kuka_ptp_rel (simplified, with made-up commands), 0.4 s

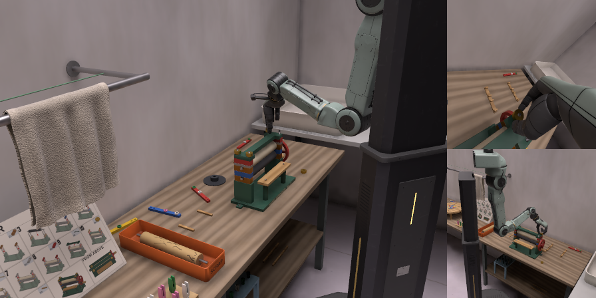R joints -27 1 109 -25 -82 42, 542 154 237, 0 0 -100, 95 -31 0, 12, tips 20 35 149, 21 79 150, 8 53 90, -13 49 80. Torso joints 829. Base. Camera -1041 852 866, 88 -27 -39, -31 -95 -3

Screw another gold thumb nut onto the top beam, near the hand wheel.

PTP_REL {A1 0.05, A2 0.00, A3 0.00, A4 0.04, A5 0.02, A6 -0.04}
GRIP(0.0)
SET_thumb({thumb_x 0.9, thumb_y 15.6, thumb_z -4.7})
SET_index({index_x 1.4, index_y -13.3, index_z -4.6})
SET_middle({middle_x 0.1, middle_y -0.1, middle_z -2.3})
SET_ring({ring_x 0.0, ring_y 0.0, ring_z -3.1})
